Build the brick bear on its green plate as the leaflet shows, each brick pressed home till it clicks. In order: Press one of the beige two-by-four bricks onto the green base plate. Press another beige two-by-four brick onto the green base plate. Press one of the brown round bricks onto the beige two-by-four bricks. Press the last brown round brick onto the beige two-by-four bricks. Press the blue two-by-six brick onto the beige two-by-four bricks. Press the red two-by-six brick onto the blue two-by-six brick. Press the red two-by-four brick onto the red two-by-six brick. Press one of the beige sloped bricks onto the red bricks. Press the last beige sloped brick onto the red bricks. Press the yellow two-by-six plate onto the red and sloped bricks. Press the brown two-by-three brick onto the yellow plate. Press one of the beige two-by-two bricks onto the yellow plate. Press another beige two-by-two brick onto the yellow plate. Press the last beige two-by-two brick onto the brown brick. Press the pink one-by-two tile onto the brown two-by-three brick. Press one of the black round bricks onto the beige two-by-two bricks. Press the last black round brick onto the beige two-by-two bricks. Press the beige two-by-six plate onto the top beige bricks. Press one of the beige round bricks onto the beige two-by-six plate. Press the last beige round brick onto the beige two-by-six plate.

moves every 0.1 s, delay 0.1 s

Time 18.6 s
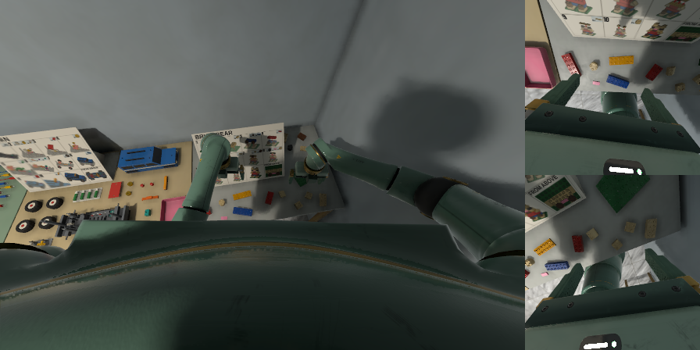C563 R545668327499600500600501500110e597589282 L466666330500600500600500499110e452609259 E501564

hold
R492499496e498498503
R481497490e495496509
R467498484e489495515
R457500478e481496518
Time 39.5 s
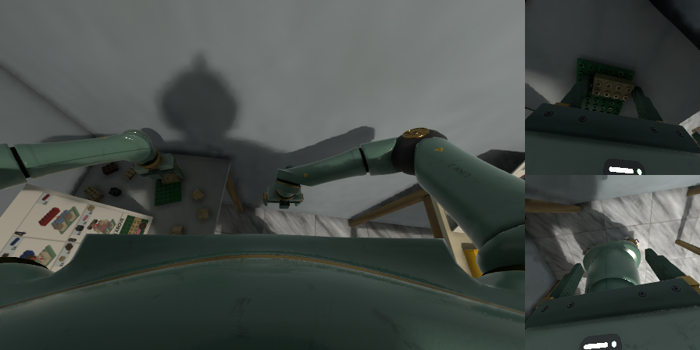C563 R520670304500600500600500500110e580574301 L413655324500600500598500521075e378558276 E501564

E597477
E616473
E617472
E598477
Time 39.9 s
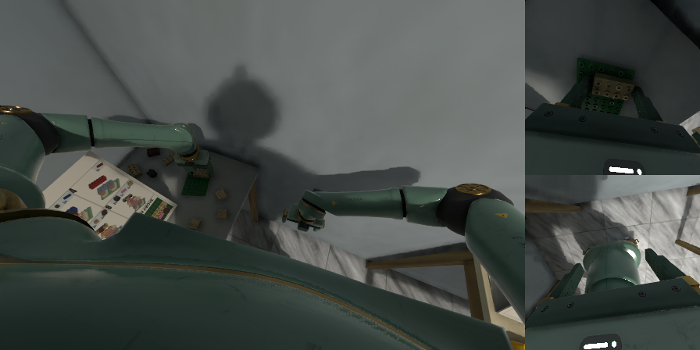C559 R541671293500600500594500467110e597575271 L446657347500600500599500488075e398559313 E520559

E564485
hold
hold
hold
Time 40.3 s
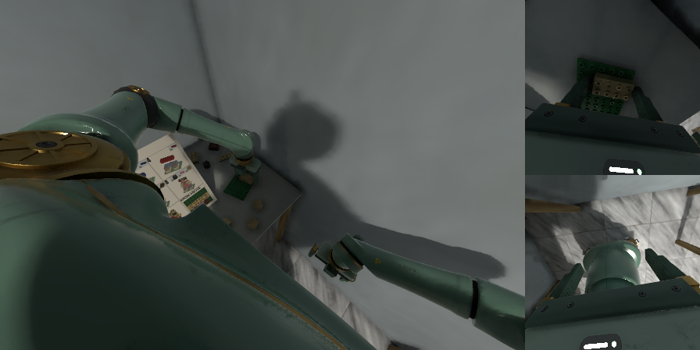C554 R557672276500600500579500438110e603576238 L485658358500600500590500457075e428560342 E539555

hold
hold
hold
L500488500
L498477502500500500508
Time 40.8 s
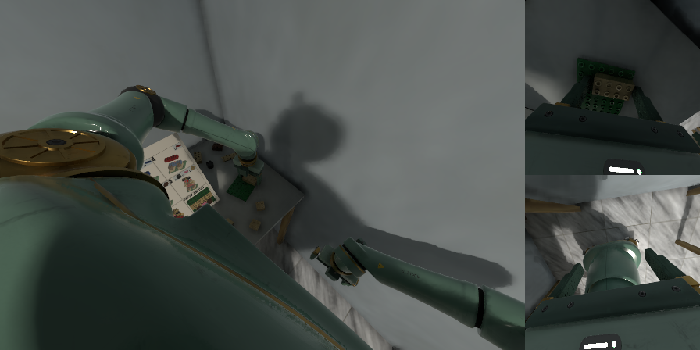C554 R558672275500600500577500436110e603576235 L488658358500600500589500454075e431560343 E540554

L490474511500504500500
L481479520500508500500
L471488530501511501500
L465495537501512501500
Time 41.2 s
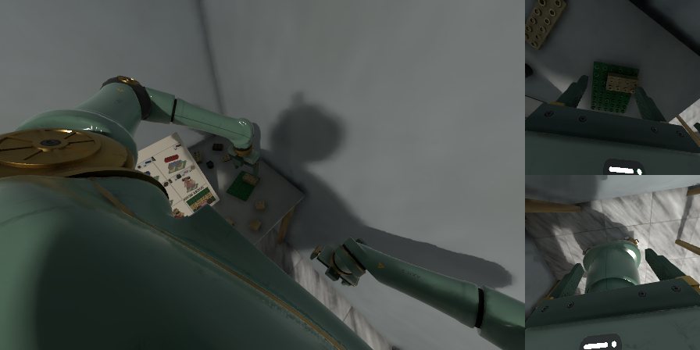C554 R558672275500600500577500436110e603576235 L482648364500600501585500448083e426555343 E540554

L460500538501512501500
L458500536501512501500
L455500531501513501500
L452500527501513501500
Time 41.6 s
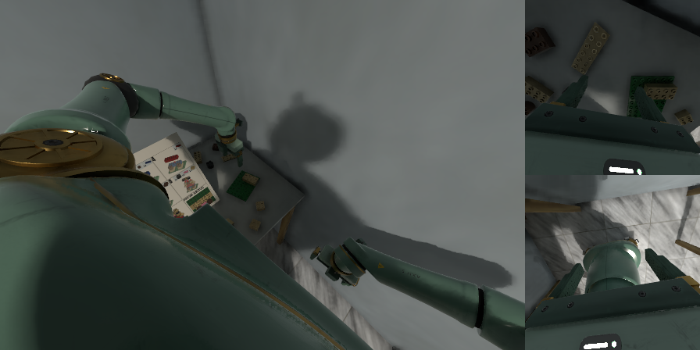C554 R558672275500600500577500436110e603576235 L466648379499600502575502434083e420553341 E540554

L450499521501513501500
L447500516501512502500
L446500512501512501500
L447500508501512501500
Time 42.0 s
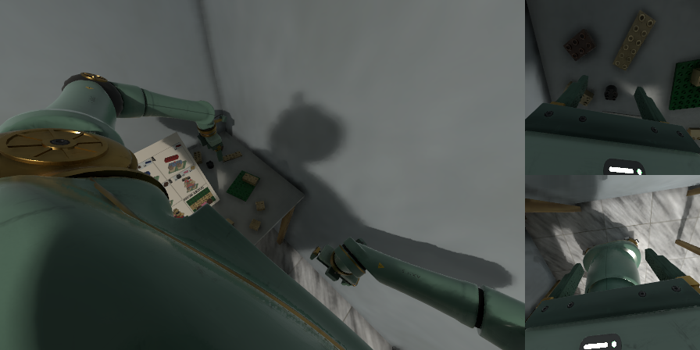C554 R558672275500600500577500436110e603576235 L447648387498600502563503423083e414551337 E540554

L455501505501511501500
L465503504501509501500
L477505503501506501500
L487506502501504501500
